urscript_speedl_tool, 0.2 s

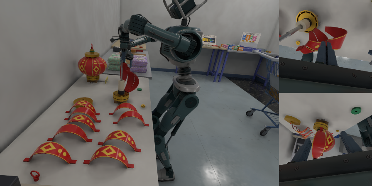R -86 370 1383, 2 65 -76, 88 35 32, 76. L -92 281 1170, 0 100 0, 2 0 100, 2. Base. Camera 1319, 3 41 91, 100 -8 0

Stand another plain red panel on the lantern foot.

speedl(in_tool([-0.088, -0.008, -0.063, -0.50, 0.76, -0.63]), a=5) # right
rq_move(79) # right
speedl(in_tool([-0.004, -0.134, 0.025, 0.00, 0.00, 0.00]), a=5) # left
rq_move(254) # left
set_base([0.000, 0.000, 0.00])
